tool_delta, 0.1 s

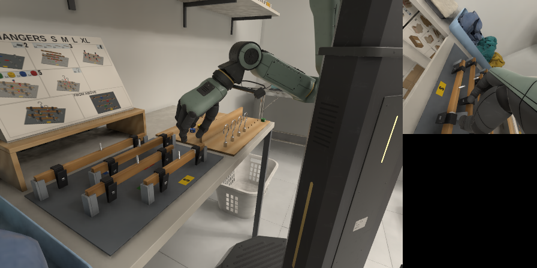R -23 231 598, -25 93 28, -77 -1 -64, 19, tips 20 30 148, 20 83 150, 8 52 89, -13 48 80. Base. Camera 346, 1 36 93, 100 -2 0

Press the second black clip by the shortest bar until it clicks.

R498506501500517500501t500500500i500500500m500500500r500500500 B500500500
